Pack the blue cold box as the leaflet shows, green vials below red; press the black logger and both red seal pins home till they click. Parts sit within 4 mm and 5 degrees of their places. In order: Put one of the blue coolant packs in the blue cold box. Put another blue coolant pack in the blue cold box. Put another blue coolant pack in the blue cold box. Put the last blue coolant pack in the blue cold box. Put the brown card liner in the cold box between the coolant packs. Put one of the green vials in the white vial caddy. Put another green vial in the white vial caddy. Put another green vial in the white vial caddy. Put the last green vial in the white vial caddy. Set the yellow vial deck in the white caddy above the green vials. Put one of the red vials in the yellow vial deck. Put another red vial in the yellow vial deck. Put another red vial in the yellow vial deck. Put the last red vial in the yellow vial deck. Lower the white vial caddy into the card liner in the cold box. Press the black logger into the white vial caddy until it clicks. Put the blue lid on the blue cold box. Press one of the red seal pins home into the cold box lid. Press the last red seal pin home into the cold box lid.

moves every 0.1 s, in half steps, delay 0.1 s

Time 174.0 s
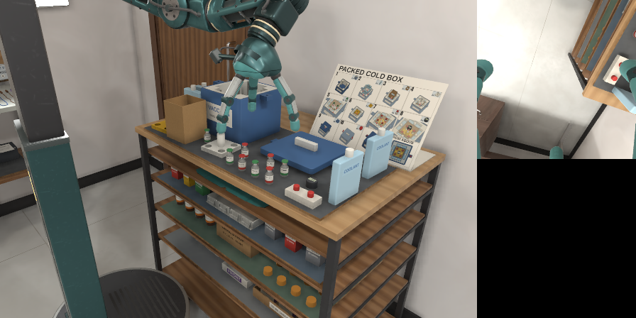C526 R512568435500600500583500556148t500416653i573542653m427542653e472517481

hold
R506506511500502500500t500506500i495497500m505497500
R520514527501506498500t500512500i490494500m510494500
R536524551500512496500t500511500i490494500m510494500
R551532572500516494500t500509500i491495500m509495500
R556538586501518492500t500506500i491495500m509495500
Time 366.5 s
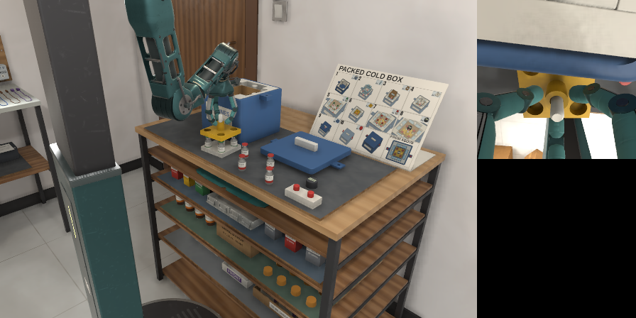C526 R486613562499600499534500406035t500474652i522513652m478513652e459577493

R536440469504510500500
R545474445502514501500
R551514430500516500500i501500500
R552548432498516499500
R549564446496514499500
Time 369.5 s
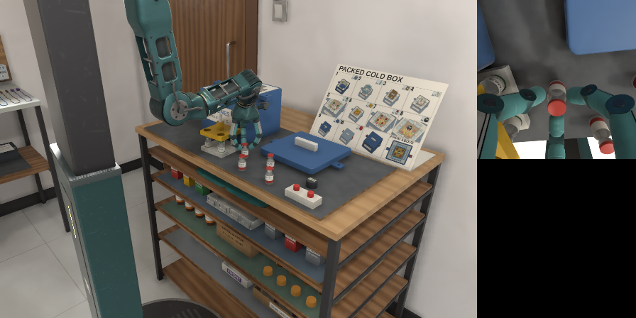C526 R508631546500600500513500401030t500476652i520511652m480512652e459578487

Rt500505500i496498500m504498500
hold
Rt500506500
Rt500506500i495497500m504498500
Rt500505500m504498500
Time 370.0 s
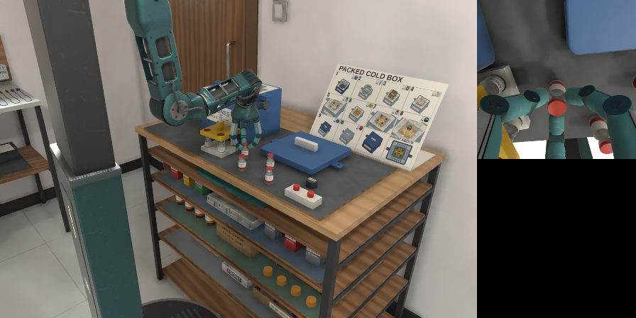C526 R508631546500600500513500401022t500482653i517510652m483510652e459578487

Rt500506500i496497500m504498500
Rt500502499i498499499m501499499
Rt500506497i492496496m507496496
Rt500510494i486492492m513493493
Rt500513493i483490490m516491491
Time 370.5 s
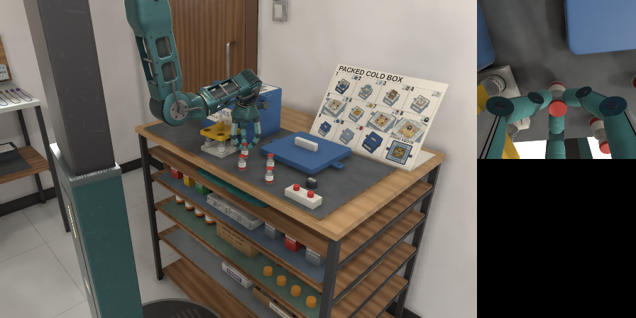C526 R508631546500600500513500401016t500485653i514508653m485509652e459578487

R500492500m516491491
R500480500
R493456502500494500500
R481426503498484499500
R469412507498474499500
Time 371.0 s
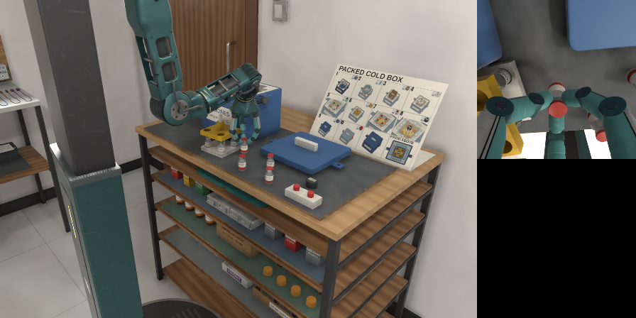C526 R507624546500600500516500401014t500486652i514508652m485508652e459578487

R460418510499468502500
R451434511499462502500
R446452513499460502500
R449474516499462502500
R453492516499468502500
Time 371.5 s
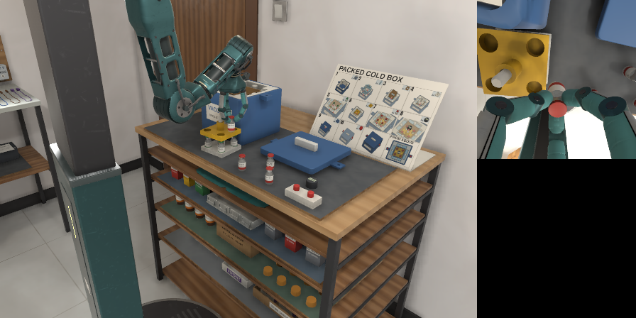C526 R495607549501600500545500411014t500486652i514508652m485508652e461577490

R463502511499476502500
R474504507499482502500
R483504504500490500500
R493502502500496500500
R497502501
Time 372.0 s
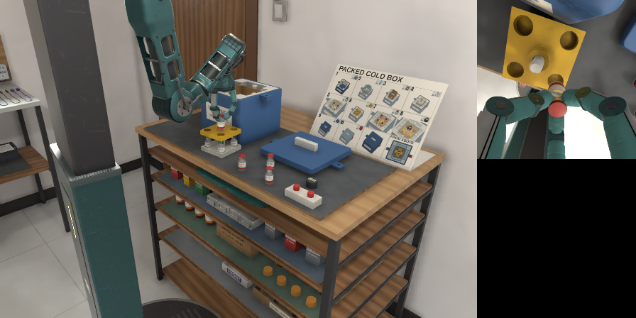C526 R488607551501600500560499420014t500486652i514508652m485508652e460577491

hold
hold
hold
R500510500500498500500
R499520502499498497500
R499524502
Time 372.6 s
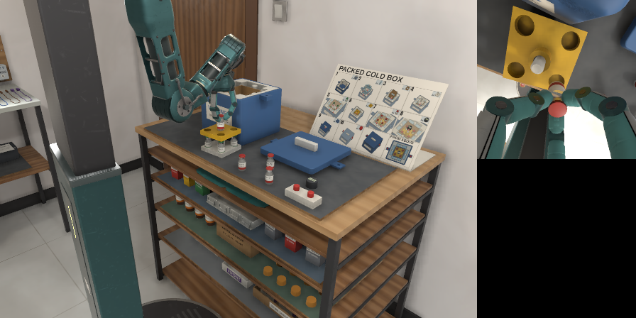C526 R488608551500600500561500421014t500486652i514508652m485508652e460577491

R499522502
R500520500
R500518500
R501516498
R500510500
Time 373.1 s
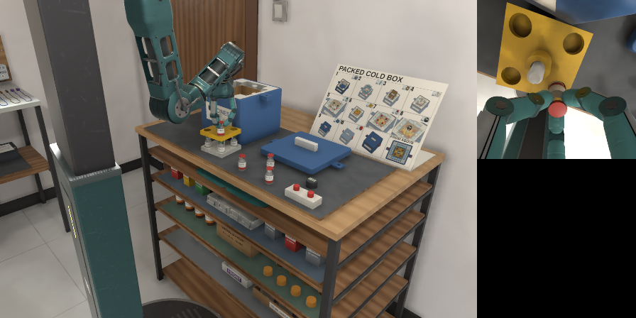C526 R487614551501600499561498421014t500486652i514508652m485508652e458578489

R500504500
hold
hold
Rt500506497i491495495m508496496
R500498500t500500501i499500500m501500500
Rt500499500i501500500m499500500
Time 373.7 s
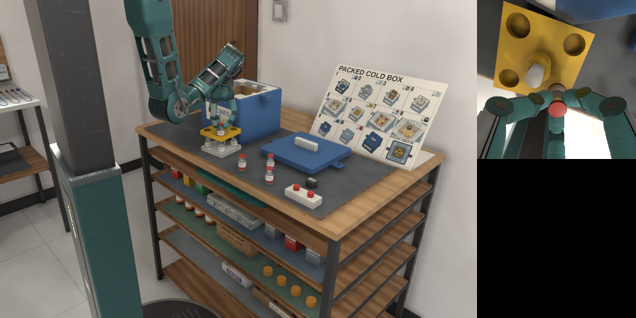C526 R487615551501600499561498421014t500486652i514508652m485508652e458578489

Rt500499500i501501500m499501500
Rt500498499i502501499m498501499
R500498500t500497499i502501499
R500488500t500492500i506503500m494504500
R503476497
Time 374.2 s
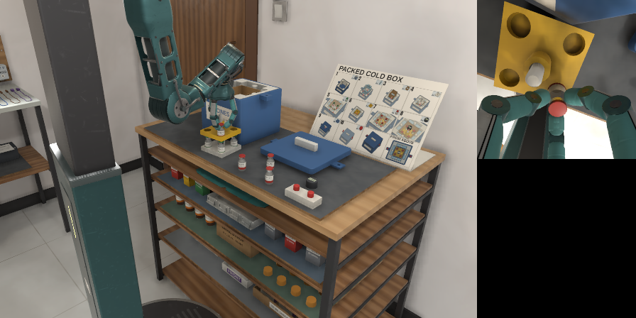C526 R487615551501600499561498421021t500482652i517510652m483510651e458578489

R511458487502506501500m497502501
R522448470502512501500t500498500
R538468446502522501500
R551502425500532500500
R554534416499536502500
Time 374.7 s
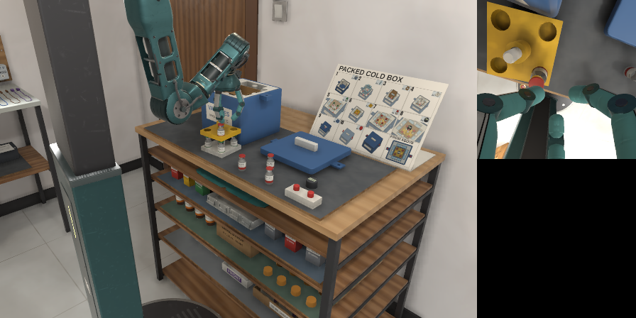C526 R494606543501600501551500414032t500476652i521512653m478512652e459578489

R548552420499534502500
R540556432500530500500
R531552443498524499500
R522538461498516499500
R512524475499510497500
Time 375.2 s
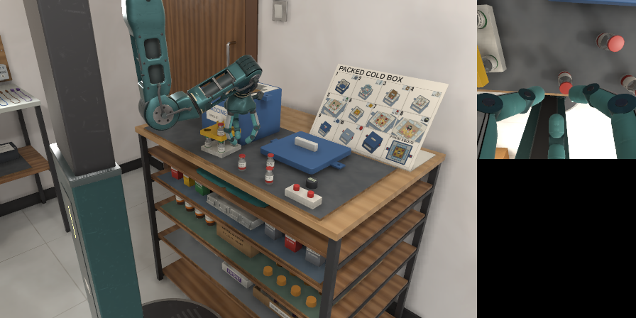C526 R505618525499600501526501404032t500476652i521512653m479512652e452578481

R506512490499506497500
R501504496
hold
hold
R500510500
R500522500
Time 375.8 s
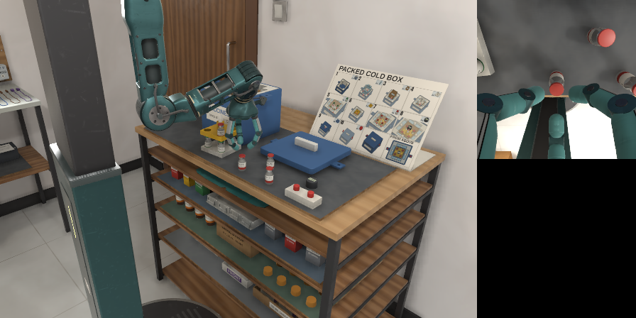C526 R506620523501600500523500403032t500476652i521512653m479512652e450578480

R500534500
R500540500
R500536500
R500528500
R500516500
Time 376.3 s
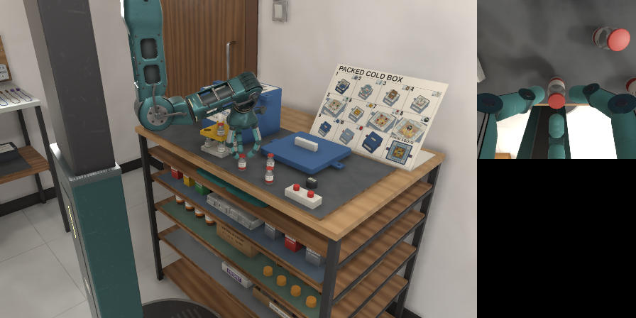C526 R506628523500600500523500403032t500476652i521512653m479512652e449578480

R500508500
R500504500
hold
hold
hold
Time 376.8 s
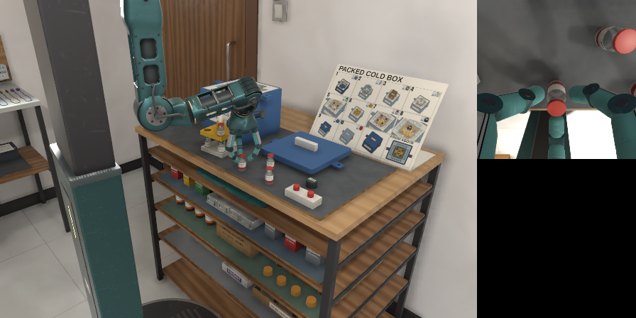C526 R506631523501600500523500403032t500476652i521512653m479512652e449578480

Rt500505500i496497500m504497500
hold
Rt500505500i496497500m504497500
Rt500505500i495497500m505497500
Rt500505500i495497500
Rt500505500i495497500m505497500
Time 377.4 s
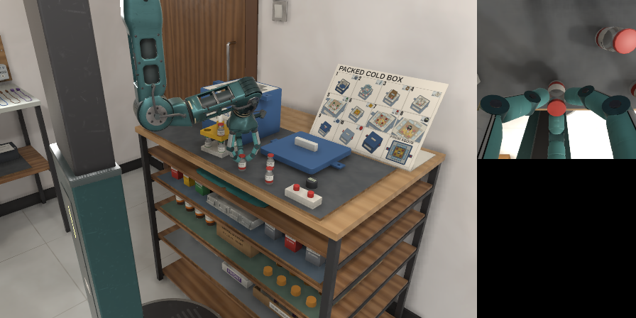C526 R506631523501600500523500403021t500482652i517510653m483510653e449578480

Rt500501500i499499500m501499500
Rt500505497i493496496m508496496
R500500500t500510495i487493492m514492492
Rt500513493i483490489m517490489
R500494500
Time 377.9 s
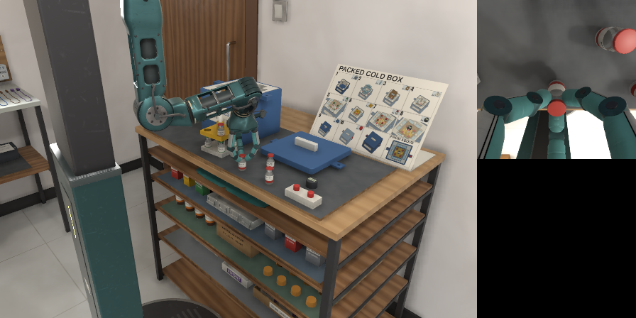C526 R506631523501600500523500403015t500484652i514508652m486508653e449578480

R500482500i485491491
R500462511499496502500
R497438531499490502500
R493426555500482500500
R491426572500478500500
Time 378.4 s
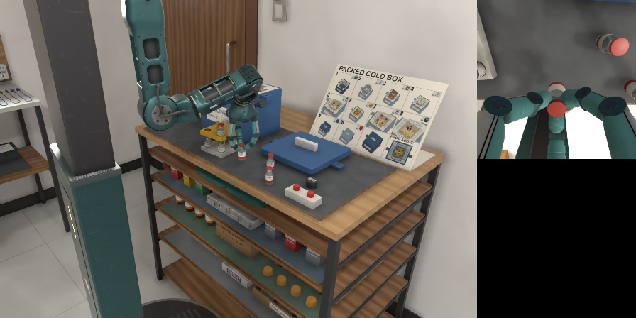C526 R505621527500600500528500404015t500485652i513508652m486508652e451578481

R490432582499476502500
R487436587499474502500
R485440589500474500500
R483442588502474501500
R484446580502476501500
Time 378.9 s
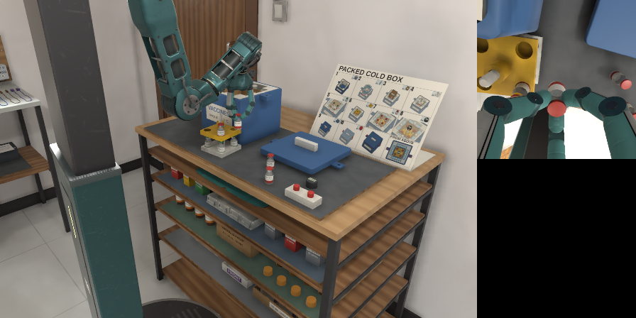C526 R502604549501600499549499413015t500485652i513508652m486508652e465576493

R486454568502480501500
R489468549499486502500
R493480529499492502500
R496488516502496501500
R498494506
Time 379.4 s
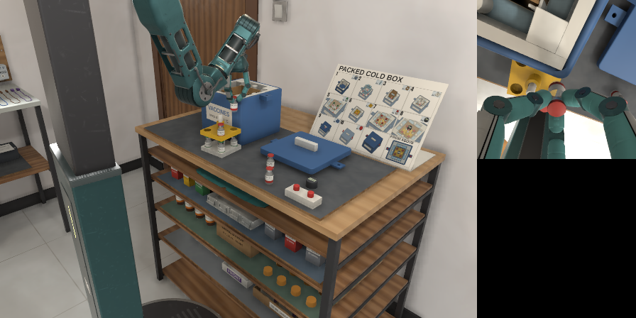C526 R499595563500600499561499420015t500485652i513508652m486508652e473572506

R499498502502498501500
hold
R500500500500500500500
hold
hold
R500514500
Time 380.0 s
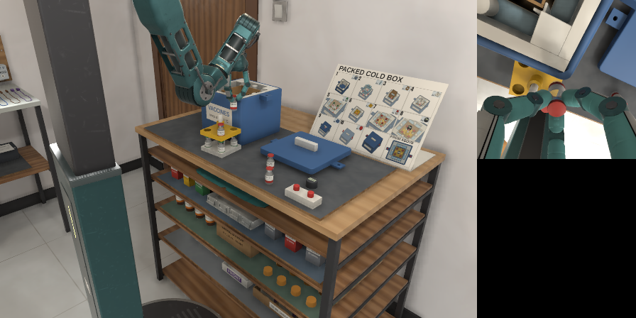C526 R498594564500600500561500421015t500485652i513508652m486508652e473571507

R500530500
R500542500
R500546500
R500546500
R500542500501500498500
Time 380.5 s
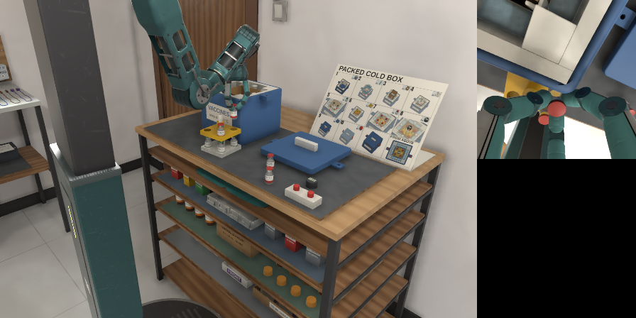C526 R498603564500600500561500421015t500485652i513508652m486508652e471573504

R498536499
R500530500
R500524500
R500520500
R500518500
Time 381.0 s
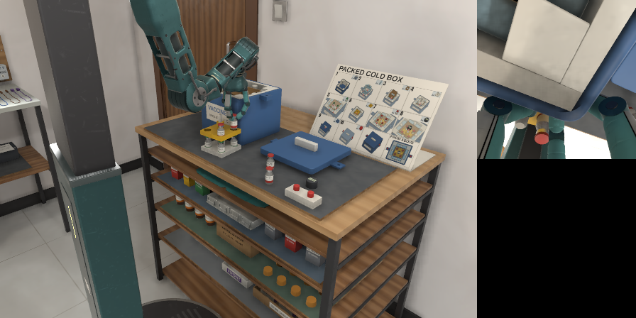C526 R498611564500600500561500421015t500485652i513508652m486508652e469574502

R500516500
R500512500
R500508500
R500504500
hold
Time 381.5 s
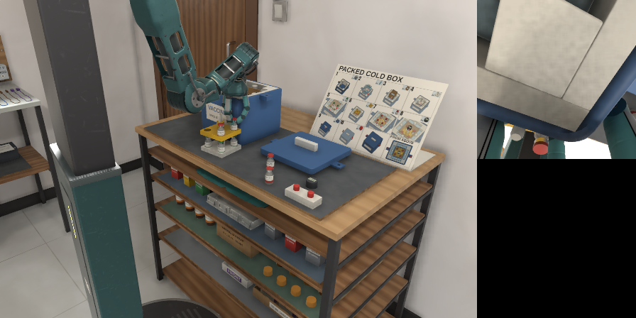C526 R498615564500600500561500421014t500485652i513508652m486508652e468574501

hold
Rt500509496i488493494m512492493
R500498500t500503499i496498498m504497498
Rt500499500i501500500m499500500
Rt500499500
Rt500498500i501501500m499501500
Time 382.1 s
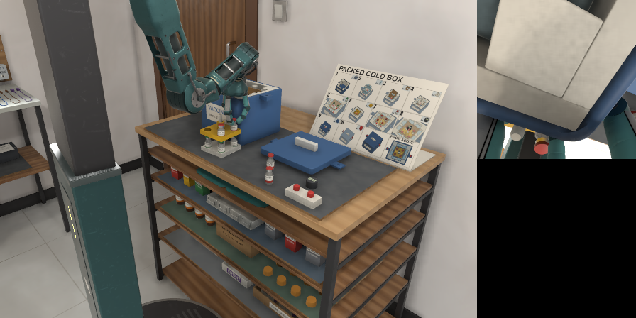C526 R498615564500600500561500421017t500484652i515508652m485509652e468574501

R500498500t500498500i502501500m498501500
R500486500t500494500i505503500m495503500
R500470500t500494500i506503500m495503500
R500448500t500495500
R500432500
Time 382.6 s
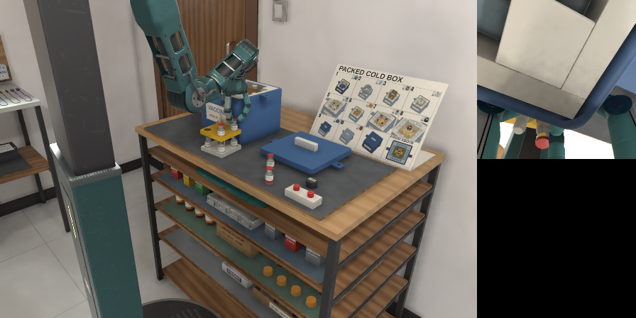C526 R498612564501600500561500421027t500478652i519511652m481511653e468574501

R500424500
R504426495500502500500
R520448471505508498500
R541476445510516495500
R555514425514520492500
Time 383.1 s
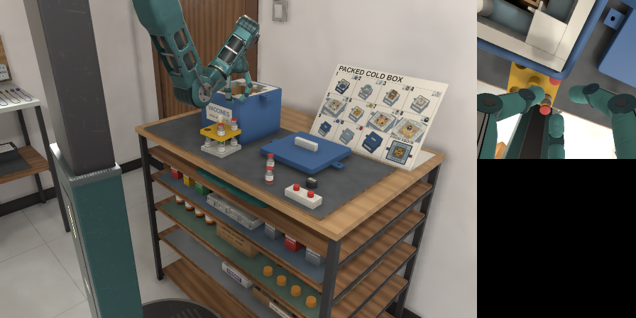C526 R500594562502600502559501419032t500476652i521512653m479512653e472572504

R562542417517522489500
R560558418517522489500
R557562421515524489500
R554566422516524487500
R553568424516524487500
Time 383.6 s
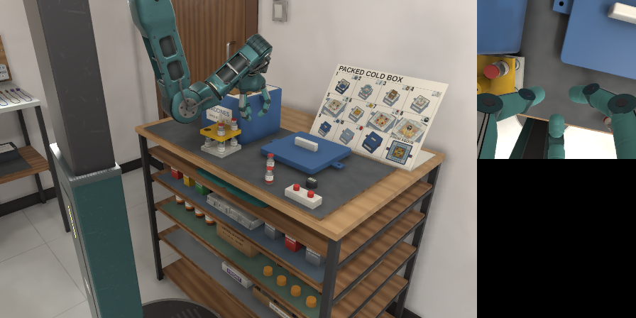C526 R514602543510598515545509411032t500476652i522512653m479512653e464577488

R547564430514522486500
R539554438511520487500
R526540454506516490500
R516524474504510495500
R506512490501504498500
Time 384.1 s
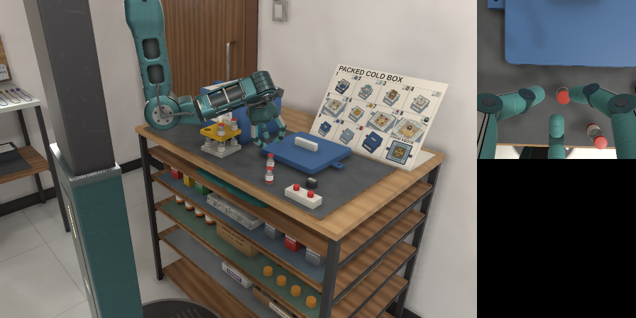C526 R527619525525594525526518405032t500476652i522512653m479512653e454578481

R503504497
hold
hold
R500510500501500498500
R500522500
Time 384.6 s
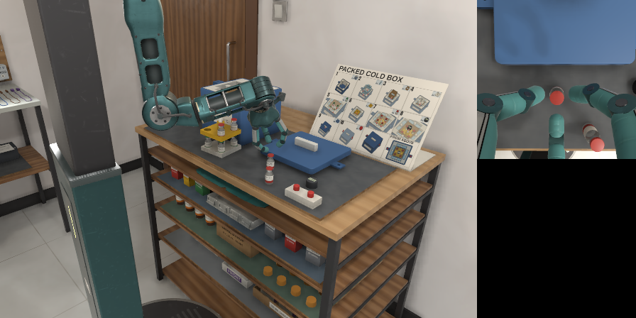C526 R528620523526593525525518405032t500476652i522512653m479512653e453578481

R500536500
R501540498
R501536498
R500528500
R500518500
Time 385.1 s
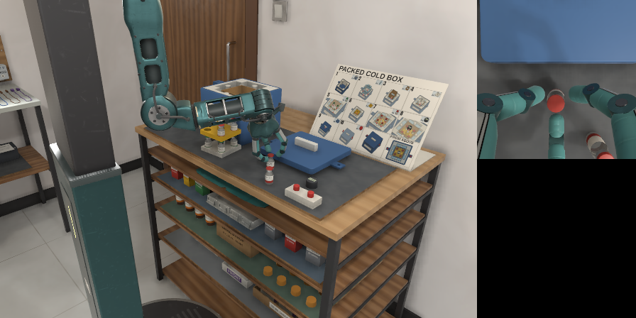C526 R529629523526593525525518405032t500476652i522512653m479512653e453578481

R500510500
hold
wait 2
Rt500505500i495497500m505497500
hold
Rt500505500m505497500
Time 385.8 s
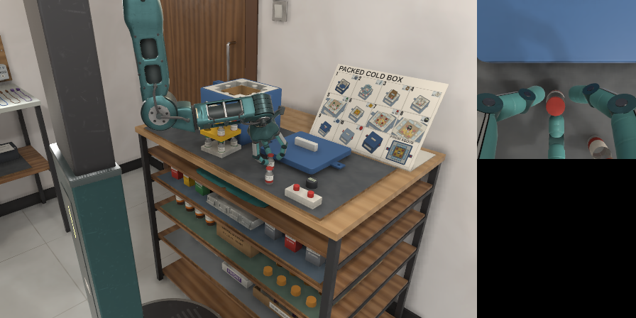C526 R529631523527593525525518405032t500476652i521512653m479512653e453578481

Rt500505500i495497500m505497500
Rt500505500i495497500m505497500
Rt500502500i495497500m503498500
Rt500504498i494497497m506496497
Rt500509495i488493492m512493492
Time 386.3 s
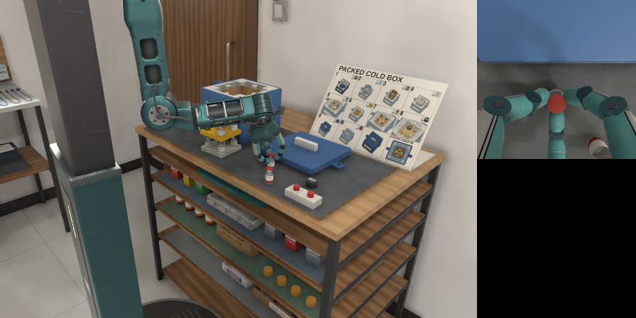C526 R529631523527593525525518405019t500482653i515509654m485509654e453578481

Rt500514493i484491489m517490489
Rm515491491
R499494502i486492492m514492492
R499482502
R492462510497500503500
